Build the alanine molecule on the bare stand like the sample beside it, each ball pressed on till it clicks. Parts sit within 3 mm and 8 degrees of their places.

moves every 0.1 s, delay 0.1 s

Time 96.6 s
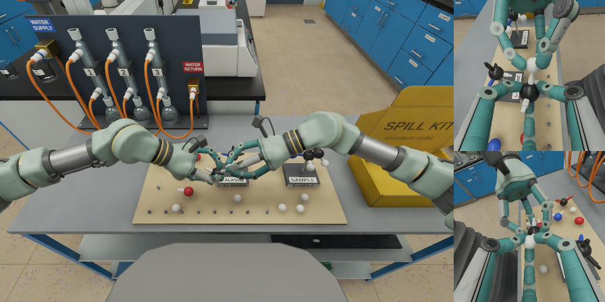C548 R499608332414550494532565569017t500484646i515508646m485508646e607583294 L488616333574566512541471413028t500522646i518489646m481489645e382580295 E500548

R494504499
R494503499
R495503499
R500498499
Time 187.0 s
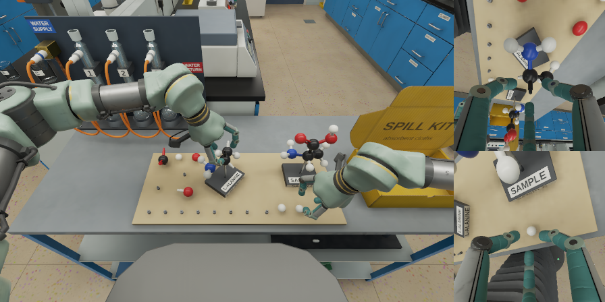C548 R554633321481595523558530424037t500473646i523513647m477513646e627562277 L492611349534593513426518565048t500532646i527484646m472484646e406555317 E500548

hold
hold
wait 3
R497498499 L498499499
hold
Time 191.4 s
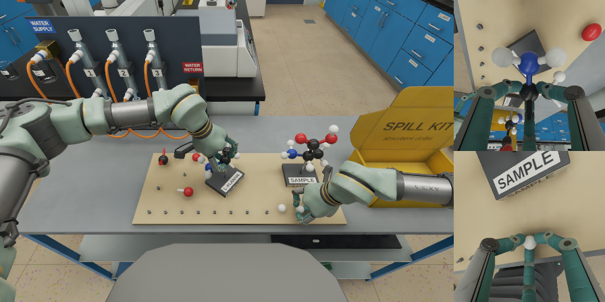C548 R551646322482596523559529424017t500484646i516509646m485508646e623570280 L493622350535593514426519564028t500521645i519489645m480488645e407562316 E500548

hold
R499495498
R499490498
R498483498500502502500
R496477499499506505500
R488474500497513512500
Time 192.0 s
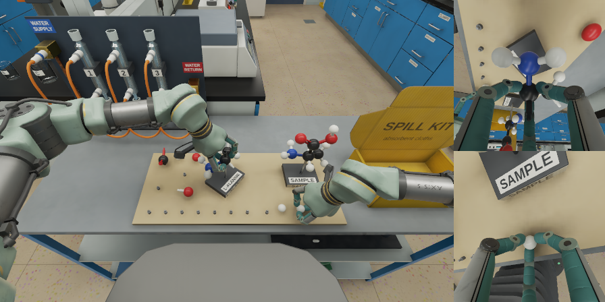C548 R551643321481595523557530424017t500484646i516509646m485508646e624568279 L493622350535593514426519564028t500521645i519489645m480488645e407562316 E500548

R480473502494521519500
R472475503490529526500e503504493
R467477505487534531500
R465479506484536534500
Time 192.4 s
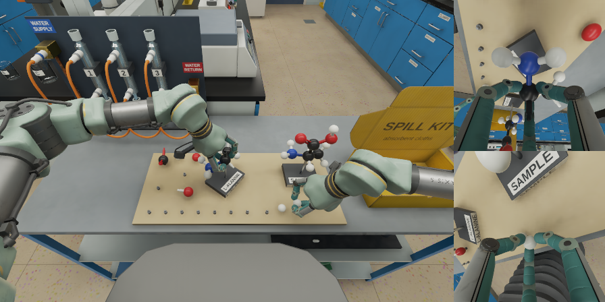C548 R546636322469592523535533413017t500484646i516509646m485508646e625568277 L493622350535593514426519564028t500521645i519489645m480488645e407562316 E500548

R465480507482537535500
R467482507480536535500
R469483507478535536500
R470487507476533536500
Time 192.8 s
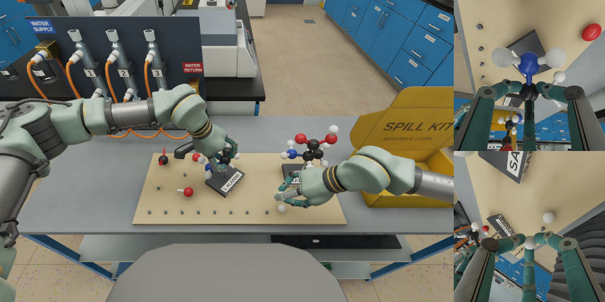C548 R534629325444579524484519403017t500484646i516509646m485508646e626574274 L493622350535593514426519564028t500521645i519489645m480488645e407562316 E500548

R472489507474532536500e495528489
R473492507472530536500e493529490
R475494507471529537500e491532488
R477498508470528537500e489536486
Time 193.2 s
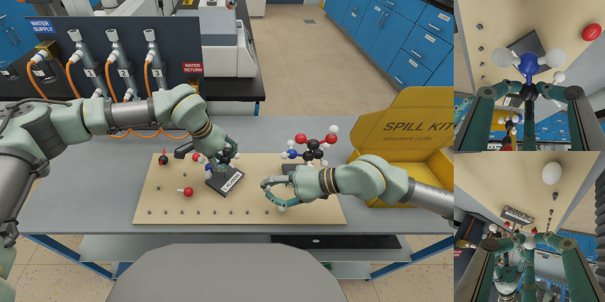C548 R523625328423557529448471420017t500484646i516509646m485508646e624585269 L493622350535593514426519564028t500521645i519489645m480488645e407562316 E500548

R479501508469526538500
R482504508468524538500
R483506509468523539500
R486509509469521539500
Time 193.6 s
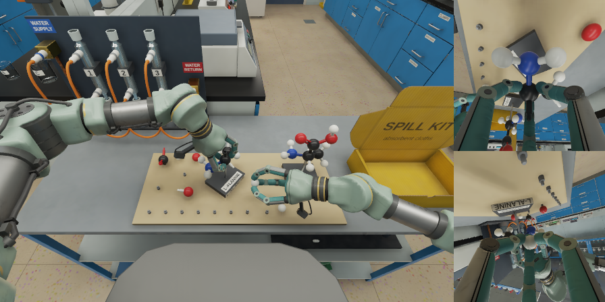C548 R516624331414535537450429450017t500484646i516509646m485508646e621595264 L493622350535593514426519564028t500521645i519489645m480488645e407562316 E500548

R487511509470519539500
R490512508473516536500
R491510508476514533500
R491507508481510526500
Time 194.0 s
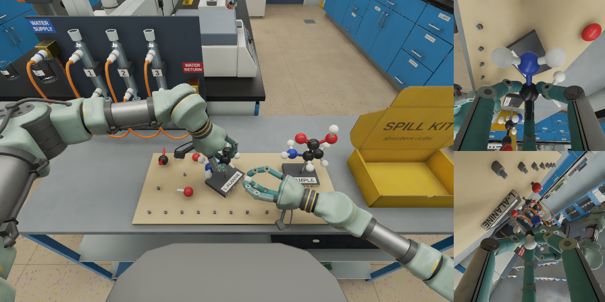C548 R512627335413511549482402489017t500484646i516509646m485508646e610613254 L493622350535593514426519564028t500521645i519489645m480488645e407562316 E500548

R490504508486507520500
R490501509491505513500
R489499508493504510500
R490497507
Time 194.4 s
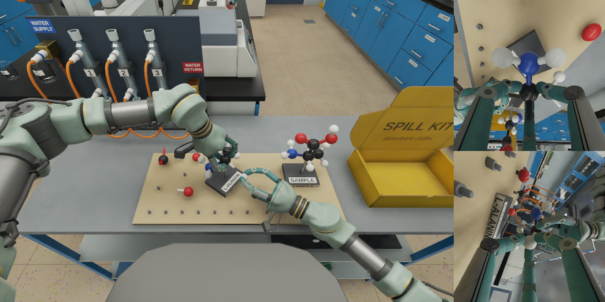C548 R509629338417498556508401509017t500484646i516509646m485508646e598624247 L493622350535593514426519564028t500521645i519489645m480488645e408562316 E500548

R490496506
hold
R497497502500500500500
hold
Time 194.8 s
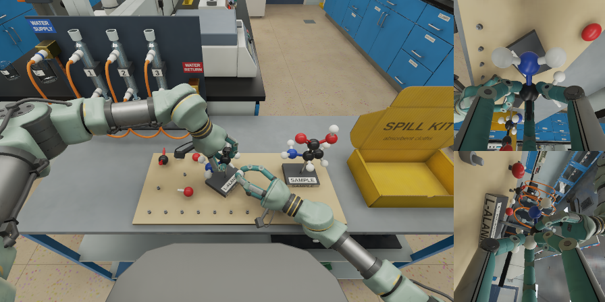C548 R506629341419496558514402512017t500484646i516509646m485508646e595626249 L493622350535593514426519564028t500521645i519489645m480488645e408562316 E500548

Ri485490491m515490490
hold
hold
hold
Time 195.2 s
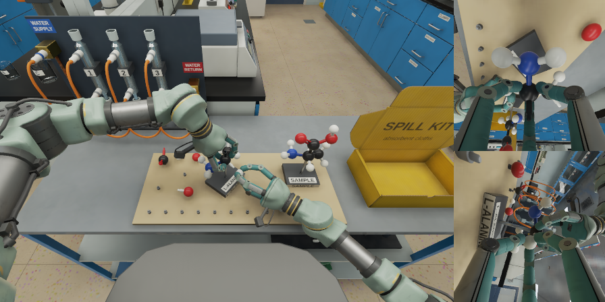C548 R506629341419496558514402512017t500484646i516508646m486508645e595626249 L493622350535593514426519564028t500521645i519489645m480488645e407562316 E500548

Lt500473485i464519472m537521471
R498497500
R496496502
R495495503
R494495504
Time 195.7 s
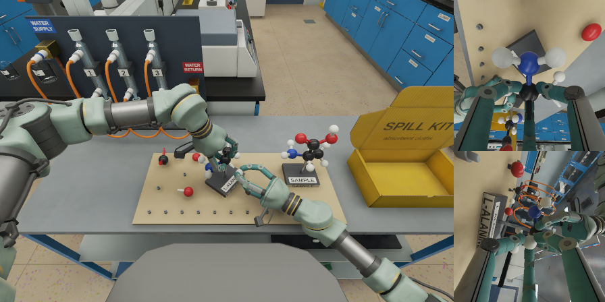C548 R506628341419496558514402512017t500484646i516508646m486508645e595626250 L493622350535593514426519564028t500521645i519489645m480488645e407562316 E500548

R494495503
R494496503i484491491m514490492
R494496503
R494496504
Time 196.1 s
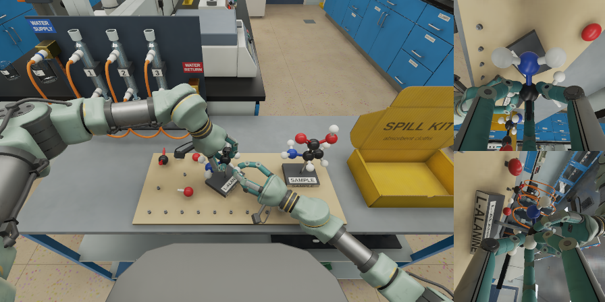C548 R504627343419496558514402512017t500484646i516508646m485508645e595625253 L493622350535593514426519564028t500521645i519489645m480488645e408562316 E500548

R494496504
R494496503
R495496502
R500498498
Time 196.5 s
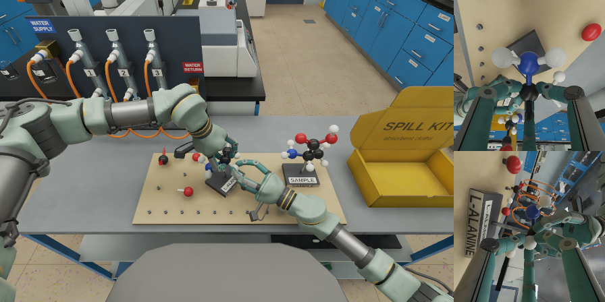C548 R503627344419496558514402512017t500484646i516508645m485508645e594625255 L493622350535593514426519564028t500521645i519489645m480488645e407562316 E500548

hold
R500499498 L500499499
hold
Rm516491491
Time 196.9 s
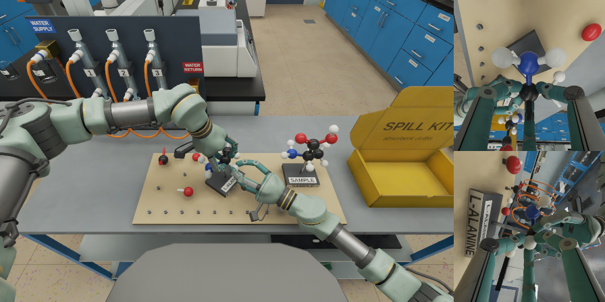C548 R503626344419496558514402512017t500484646i516508645m485507646e595625255 L493622350535593514426519564028t500521645i519489645m480488645e408562316 E500548

hold
Rt500518490i479487486m522488485
R499498500t500526483i469482476m532482475
R498498500t500527483i469481475
hold
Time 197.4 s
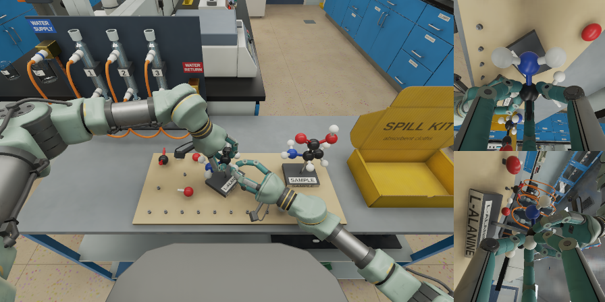C548 R503626344419496558514402512016t500484645i515508645m485507645e595625255 L493622351535593514426519564028t500521645i519489645m480488645e408562316 E500548

hold
R497497501i468483476 L500499498
R496497502 L502500497
R494496503 L503500496
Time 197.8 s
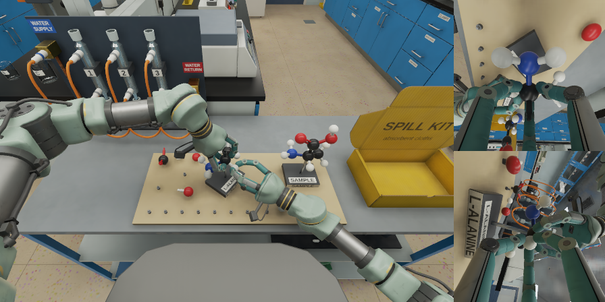C548 R503626344419496558514402513016t500485645i515506645m485507645e594625255 L493622351535593514425519564028t500521645i519489645m480489645e408562317 E500548

R493495504 L505501494t500472483i462520469m539521468
R492495505 L506502493t500470481i461520467m540521466
R492494505 L507502493
R492494505 Li461519468
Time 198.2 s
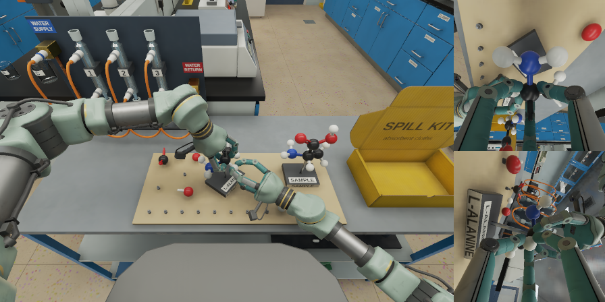C548 R502627345419497558513402513016t500485645i515506644m486508645e595624256 L494622350534593515425518564028t500522645i518491644m480490645e408562317 E500548

L506502493
Li462518469m540519467
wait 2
R495496501 L503501495
R497497499 L501500497
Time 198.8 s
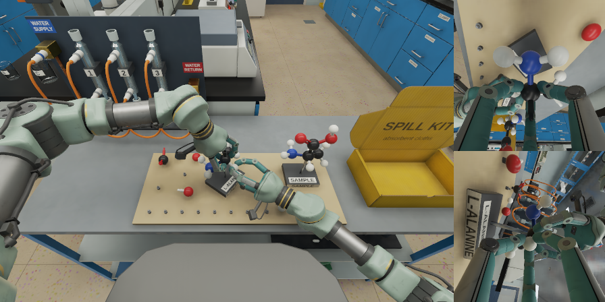C548 R502626345419497559513402513016t500485645i515506644m486508645e595624257 L494622350534593515425517563028t500523645i518491644m480491645e408562317 E500548

R500498497 L498499499
R502499496 L496498500
R502499496m533482474 L496498501
hold
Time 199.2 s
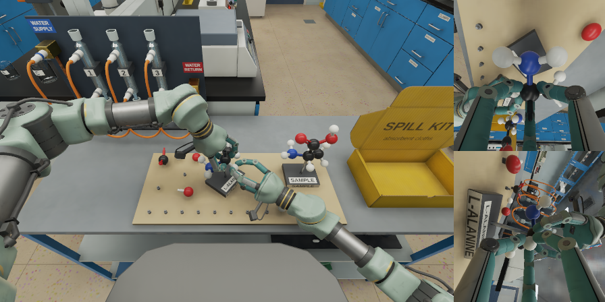C548 R503626344419496558514402513016t500485645i515506645m485508645e595624255 L494622350535593514425518564028t500522645i518490644m480489645e408562316 E500548

Ri467484475 L497498500
hold
hold
R499498499
Li462521467m540522466
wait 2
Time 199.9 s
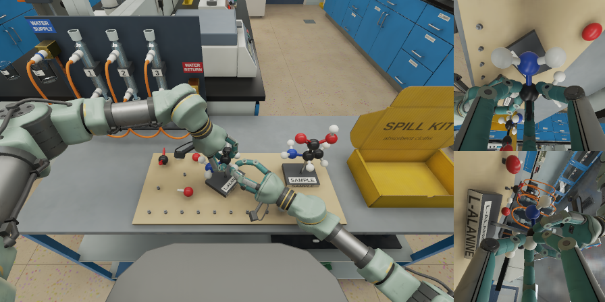C548 R503626344419496558514402512016t500485645i515506645m485508645e594625255 L493622350535593513426519564027t500521644i518489645m480488645e407562316 E500548

Rt500516492i479489487m522488487
Rt500503499i496498499m504498499
Rt500499500i501500500m499500500
R499499499t500498500i502501500m498501500
Rt500497499i502501499m498501499
Rt500497499i502502499m498502499
hold
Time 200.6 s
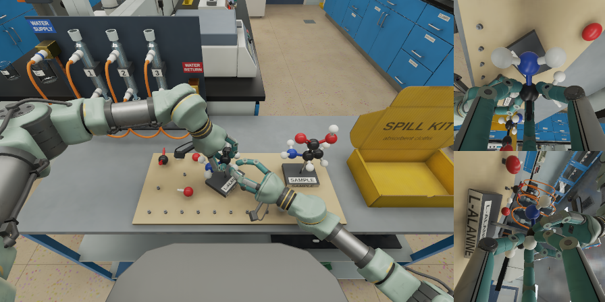C548 R503626344419496558514402512022t500482645i518507646m483509646e594625255 L493622351535593513426519564027t500521644i518489645m480489645e407562316 E500548

Rt500498500i501502500m498502500
R501499498t500497501i501502501m498501501
R505499494i501502501m498501501
R512499489501499500500t500497501i502502501
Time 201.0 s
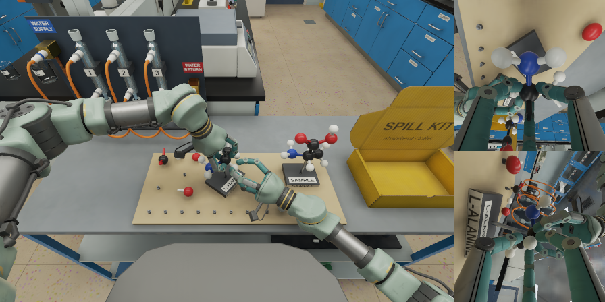C548 R503627344419496558514402512028t500478645i520510645m480511646e594625255 L493622351535593513426519564027t500521644i518489645m480488645e407562316 E500548

R518498484503499499500t500498501i501502501m499501501
R520495481507497497500t500496501i503503501m497502501
R514489479515493492500
R504481479524488487500
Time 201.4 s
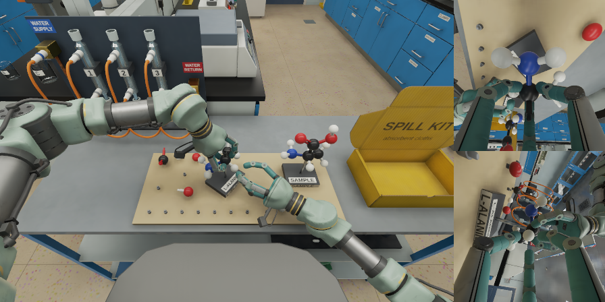C548 R509626339418495556512401508034t500474646i522513647m478512647e597625249 L493622351535593513426519564027t500521644i518489645m480489645e407562316 E500548

R494474481533483482500m499501500
R487469482540480480500 L497496501
R484469483544479479500 L497493500
R485471482546478479500 L498489500500503500500
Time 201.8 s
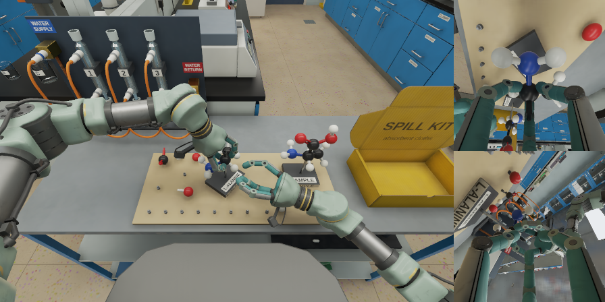C548 R507618332408495538494404471037t500473647i523513647m477513647e601621251 L493622351535593513426519564027t500521644i518489645m480489645e407562316 E500548

R486473481547478481500 L500484499501509500500
R489475480547477482500 L502482498501518500500
R491477480548477484500 L506483497501529500500
R493480480548476485500 L508488495501538500500
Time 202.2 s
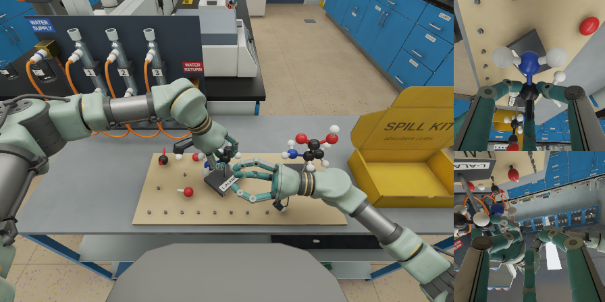C548 R502610325401503512489436424037t500473647i523513647m477514647e604615261 L494619350536593509434519573027t500521645i519490645m480489645e408560316 E500548

R496483481548475486500 L509489495500543500500
R497487482547474487500 L509492495500545499500
R499490483547473488500 L509494496500542499500
R501493484546472489500 L508500496501536499500
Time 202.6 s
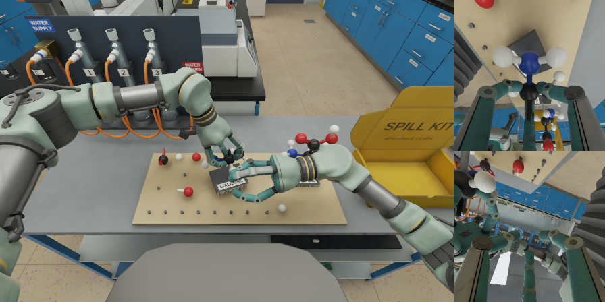C548 R501605319403520489508486401037t500473647i523513647m477514647e606607273 L497618348536593491476519595027t500521645i519490645m480489645e413557318 E500548

R503495485546471490500 L506506496501525500500
R505498487545470491500 L503507497501515500500
R506501488544468492500 L500507497t500470482i461519467
R508503489543467492500 L498504498
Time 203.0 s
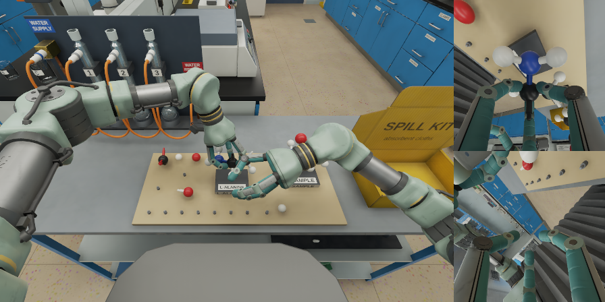C548 R502605314413541474541534415037t500473647i523513647m477514647e606597283 L499621347532593481504519598027t500521645i519490645m481489645e420557320 E500548

R509506491542465492500 L498501497500501500500
R512508493540464491500
R513511496539463491500
R515513497537462491500
